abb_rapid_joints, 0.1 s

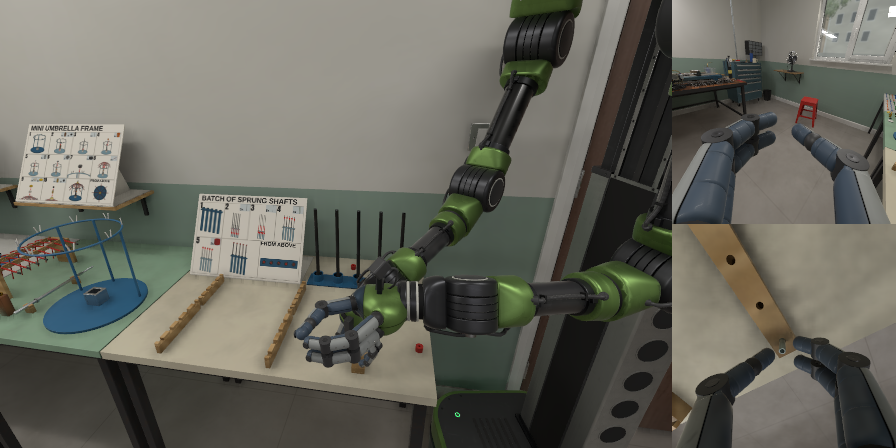R joints -42 26 48 -41 -69 -90, 525 85 767, -1 0 -100, -82 57 1, 20, tips 0 -19 145, 12 18 147, -12 18 146. L joints 12 -13 109 66 -25 26, 604 332 1045, 87 49 -8, 49 -87 -3, 16, tips 0 17 146, 12 -16 147, -12 -16 146. Torso joints 699. Base. Camera 562 679 1364, 1 -92 -40, -100 -1 -2
T_ROB_R: MoveAbsJ [-41.7,26.1,48.1,-41.4,-69.3,-90.3], vmax, fine, tool0;
T_ROB_R: g_MoveTo 19.6;
T_ROB_R: Set_thumb [0.0,-18.7,145.1];
T_ROB_R: Set_index [11.5,18.3,146.6];
T_ROB_R: Set_middle [-11.5,17.7,146.3];
T_ROB_L: MoveAbsJ [12.2,-12.5,108.7,65.7,-25.3,26.4], vmax, fine, tool0;
T_ROB_L: g_MoveTo 16.1;
T_ROB_L: Set_thumb [0.0,17.1,145.7];
T_ROB_L: Set_index [11.5,-16.0,146.9];
T_ROB_L: Set_middle [-11.5,-16.1,146.4];
Set_torso [698.7];
Set_base [0.0,0.0,0.0];

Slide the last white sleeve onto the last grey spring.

T_ROB_R: MoveAbsJ [-41.7,26.0,48.1,-42.1,-69.0,-89.7], vmax, fine, tool0;
T_ROB_R: g_MoveTo 11.2;
T_ROB_R: Set_thumb [0.0,-14.7,145.1];
T_ROB_R: Set_index [11.5,13.4,146.6];
T_ROB_R: Set_middle [-11.5,13.8,146.3];
T_ROB_L: g_MoveTo 16.3;
T_ROB_L: Set_thumb [0.0,17.2,145.6];
T_ROB_L: Set_index [11.5,-16.1,146.9];
T_ROB_L: Set_middle [-11.5,-15.4,146.1];
Set_base [0.0,-0.2,0.0];
